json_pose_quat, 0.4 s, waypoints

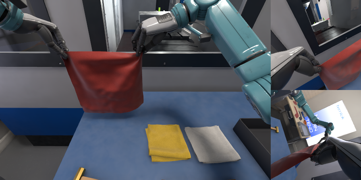R 619 -15 327, 28 45 -85, -36 87 34, 0, tips 16 43 125, 22 51 126, 4 49 124. L 619 237 320, 8 -36 -93, -100 1 -9, 0, tips 16 -40 124, 21 -50 125, 5 -44 124. Base. Head 0 36. Camera 203 0 468, 81 0 -58, 0 -100 0
{"right": {"position": [0.619, -0.015, 0.327], "rotation": [0.181, -0.150, 0.950, 0.208], "gripper": 0.000, "thumb": [0.016, 0.043, 0.125], "index": [0.022, 0.051, 0.126], "middle": [0.004, 0.049, 0.124]}, "left": {"position": [0.619, 0.237, 0.320], "rotation": [0.098, 0.686, -0.703, 0.158], "gripper": 0.000, "thumb": [0.016, -0.040, 0.124], "index": [0.021, -0.050, 0.125], "middle": [0.005, -0.044, 0.124]}, "base": [0.000, 0.000, 0.000], "head": [-0.001, 0.621]}

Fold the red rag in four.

{"right": {"position": [0.627, -0.017, 0.323], "rotation": [0.178, -0.147, 0.951, 0.207], "thumb": [0.018, 0.073, 0.109], "index": [0.019, 0.030, 0.116], "middle": [0.005, 0.041, 0.120]}, "left": {"position": [0.627, 0.238, 0.315], "rotation": [0.093, 0.692, -0.699, 0.154], "thumb": [0.019, -0.070, 0.109], "index": [0.019, -0.029, 0.115], "middle": [0.005, -0.037, 0.119]}}
